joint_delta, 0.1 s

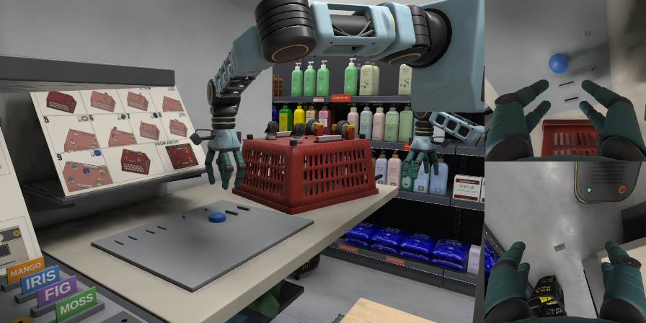R joints -12 15 7 125 18 -114 -86, 333 -301 47, 0 0 -100, 0 100 0, 112, tips 19 -66 131, 19 66 131, -19 66 131, -19 -66 131. L joints 75 90 -94 102 -94 71 15, 383 474 103, 0 -1 -100, 100 5 0, 46, tips 18 31 131, 19 -31 131, -19 -31 131, -19 31 131. Torso joints 743. Base. Camera -402 902 303, 84 -52 -17, -52 -85 0

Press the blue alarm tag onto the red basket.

R500500500499500500500500 L465509475455505436448501t500500500i500500500m500499500r500500500 B500500500
